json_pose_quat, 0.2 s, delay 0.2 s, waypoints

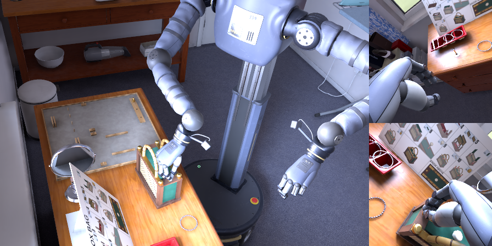R 577 51 154, -1 9 -100, 96 -28 -4, 0, tips 17 45 124, 23 52 125, 7 52 125, -10 42 59, -22 41 53. L 461 420 272, 0 0 -100, -98 17 0, 21, tips 15 -29 125, 24 -65 125, 6 -65 125, -10 -40 66, -21 -39 59. Base. Camera 1312 550 1202, -63 -40 -67, -60 79 9
{"right": {"position": [0.577, 0.051, 0.154], "rotation": [0.039, -0.801, -0.597, -0.020], "gripper": 0.000, "thumb": [0.017, 0.045, 0.124], "index": [0.023, 0.052, 0.125], "middle": [0.007, 0.052, 0.125], "ring": [-0.010, 0.042, 0.059], "little": [-0.022, 0.041, 0.053]}, "left": {"position": [0.461, 0.420, 0.272], "rotation": [0.001, -0.642, 0.766, -0.002], "gripper": 0.021, "thumb": [0.015, -0.029, 0.125], "index": [0.024, -0.065, 0.125], "middle": [0.006, -0.065, 0.125], "ring": [-0.010, -0.040, 0.066], "little": [-0.021, -0.039, 0.059]}, "base": [0.000, 0.000, 0.000]}

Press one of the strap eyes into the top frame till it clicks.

{"right": {"position": [0.577, 0.051, 0.151], "rotation": [0.038, -0.801, -0.598, -0.019], "thumb": [0.015, 0.050, 0.122], "index": [0.023, 0.050, 0.124], "middle": [0.006, 0.050, 0.124], "little": [-0.021, 0.040, 0.053]}, "left": {"position": [0.461, 0.419, 0.272], "middle": [0.006, -0.065, 0.124], "ring": [-0.010, -0.040, 0.065]}}
